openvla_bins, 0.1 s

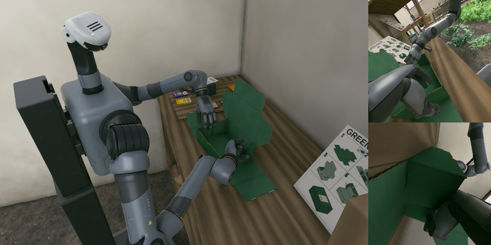R 265 117 1067, 88 -3 46, -38 -64 67, 0, tips 18 37 108, 24 50 109, 6 45 63, -14 43 57. L 90 9 1205, -3 85 53, -42 -49 76, 53, tips 16 -12 124, 27 -81 125, 6 -81 125, -16 -81 121. Base. Camera 1613, -6 -82 -57

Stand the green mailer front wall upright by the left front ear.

128 128 128 128 128 128 0 128 128 128 128 128 128 128 128 128 128 128 128 122 113 141 125 135 118 140 128 128 128 128 128 128 128 128 128 128 128 128 128 128 128
